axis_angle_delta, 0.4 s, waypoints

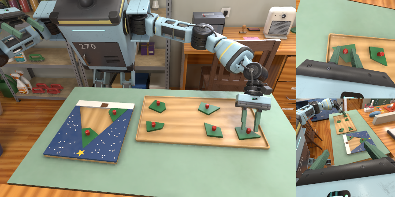R 412 -129 343, 15 85 -51, 99 -10 13, 110. L 571 727 37, 68 -10 -73, -14 -99 0, 32. Base. Camera 1134 442 593, -78 -13 -61, -13 99 -4

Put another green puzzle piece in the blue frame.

right position: 0.0 0.0 0.0
left position: 0.2 0.0 -0.5; rotation: 0.70 0.30 0.64 0.1
base: 0.0 0.0 0.0
